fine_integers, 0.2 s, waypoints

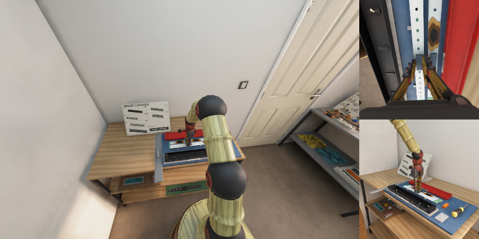R 612 -156 47, 0 0 -100, 97 -25 0, 17. Camera 57 158 901, 68 -28 -67, -38 -93 0
61167,-15597,4656,24788,19265,-48,1683

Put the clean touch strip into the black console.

61073,-15607,5974,24784,19263,-43,4
